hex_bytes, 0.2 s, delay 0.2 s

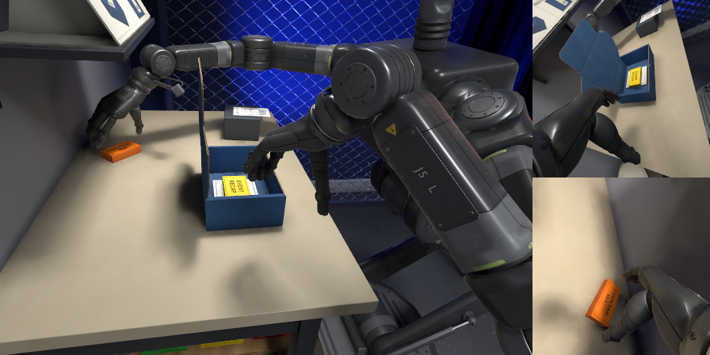R -358 379 813, -27 95 13, -53 -3 -85, 96, tips 15 -16 121, 21 110 122, 4 111 123, -13 111 120, -27 103 103. L 61 274 440, -1 100 0, 67 1 -75, 96, tips 15 15 122, 21 -109 123, 4 -110 124, -13 -109 120, -28 -107 100. Base. Camera 1234, 4 50 86, 100 -8 0

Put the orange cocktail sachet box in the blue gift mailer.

80780380D82677C7EF000800800800800800800800800800800800800800800800800800800800800800000800800800800800800800800800800800800800800800800800800
